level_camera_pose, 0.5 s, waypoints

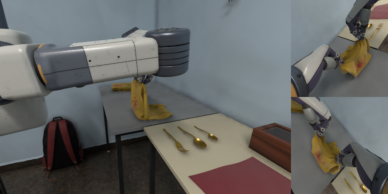R -16 152 748, -13 99 7, 68 4 73, 0, tips 15 43 125, 21 50 126, 6 52 128, -12 47 122, -27 49 109. L -62 157 878, 6 99 -16, -99 8 12, 0, tips 13 -48 124, 23 -49 125, 2 -48 126, -13 -47 122, -27 -49 109. Camera 1142, 0 31 95, 100 0 0
R496538437487599507568504573000t500500500i500500500m500500500r500500500l500500500 L485539470506599484401508512000t500500500i500500500m500500500r500500500l500500500

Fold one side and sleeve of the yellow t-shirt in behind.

Rt504533484i498483492m500486493l500501500 L484539470t506472486i496518492m503510495r500499500
